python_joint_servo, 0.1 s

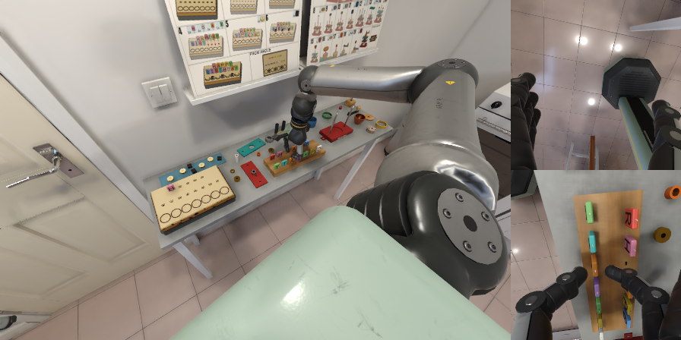R joints 110 76 -123 99 -73 1 121, 464 -502 100, 6 0 -100, 99 -16 6, 19, tips 0 -19 145, 23 100 132, 0 18 147, -23 100 132. L joints -9 123 16 134 -69 26 -124, 368 364 261, 0 0 -100, 0 -100 0, 126, tips 0 76 145, 23 -74 147, 0 -74 147, -23 -74 147. Torso joints 739. Base. Head -37 51. Camera 114 -48 660, 50 -38 -77, -61 -80 0
right.servo_j([1.927, 1.332, -2.143, 1.726, -1.281, 0.024, 2.110])
right.gripper.move(0.019)
right.move_thumb(0.000, -0.019, 0.145)
right.move_index(0.023, 0.100, 0.132)
right.move_middle(0.000, 0.018, 0.147)
right.move_ring(-0.023, 0.100, 0.132)
left.servo_j([-0.164, 2.141, 0.275, 2.336, -1.207, 0.447, -2.165])
left.gripper.move(0.126)
left.move_thumb(0.000, 0.076, 0.145)
left.move_index(0.023, -0.074, 0.147)
left.move_middle(0.000, -0.074, 0.147)
left.move_ring(-0.023, -0.074, 0.147)
torso.move(0.739)
base.move(0.000, 0.000, 0.000)
head.move(-0.651, 0.883)

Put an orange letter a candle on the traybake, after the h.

right.servo_j([1.905, 1.349, -2.150, 1.699, -1.260, 0.014, 2.066])
right.move_thumb(0.000, -0.019, 0.144)
right.move_index(0.023, 0.103, 0.128)
right.move_middle(0.000, 0.018, 0.146)
right.move_ring(-0.023, 0.103, 0.128)
left.servo_j([-0.165, 2.142, 0.275, 2.335, -1.207, 0.447, -2.166])
